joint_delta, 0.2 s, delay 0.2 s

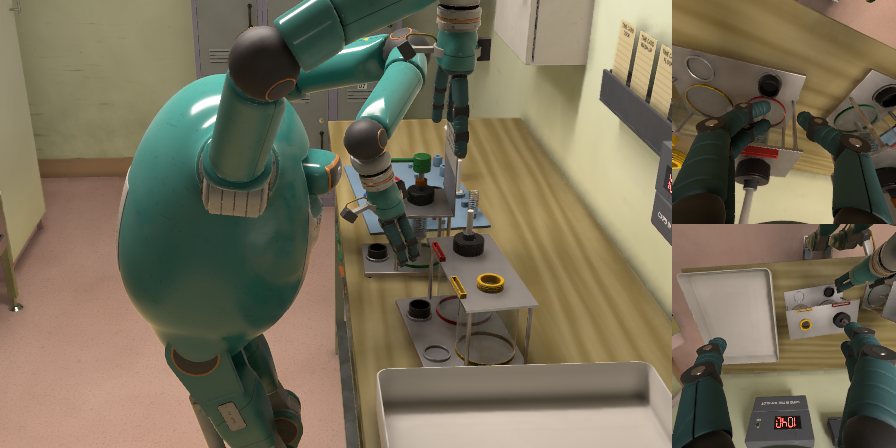R joints 4 139 33 86 139 -107 -67, 342 -352 450, 0 0 -100, 0 100 0, 126, tips 0 -75 146, 12 74 147, -12 74 147. L joints 121 11 -84 104 -90 85 -135, 300 -132 138, 30 7 -95, -28 96 -1, 29, tips 0 23 146, 12 -23 147, -12 -22 147. Torso joints 471. Base. Camera 128 -1536 868, 3 90 -43, 100 -4 0

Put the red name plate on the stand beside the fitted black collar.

L545629601604658580649492t500494498i500505499m500505499
